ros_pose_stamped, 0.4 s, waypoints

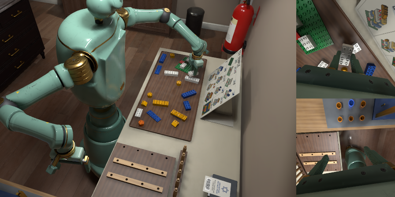R 158 -562 225, 0 0 -100, -99 -17 0, 110. L 520 367 72, 0 1 -100, 58 -81 -1, 31. Base. Camera 546 -927 1091, -18 68 -72, 96 28 2
right_pose: {position: {x: 0.1579, y: -0.5621, z: 0.2253}, orientation: {x: -0.765, y: 0.643, z: -0.002, w: 0.001}}
right_gripper: {position: 0.1100}
left_pose: {position: {x: 0.5199, y: 0.3667, z: 0.0724}, orientation: {x: -0.952, y: -0.307, z: 0.000, w: 0.004}}
left_gripper: {position: 0.0306}
base: {forward: 0.0000, left: 0.0000, turn_left: 0.000}

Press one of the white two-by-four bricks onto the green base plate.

right_pose: {position: {x: 0.1577, y: -0.5624, z: 0.2252}, orientation: {x: -0.765, y: 0.643, z: -0.002, w: 0.001}}
left_pose: {position: {x: 0.5182, y: 0.4838, z: 0.0643}, orientation: {x: -0.863, y: -0.506, z: 0.000, w: 0.005}}
left_gripper: {position: 0.0002}
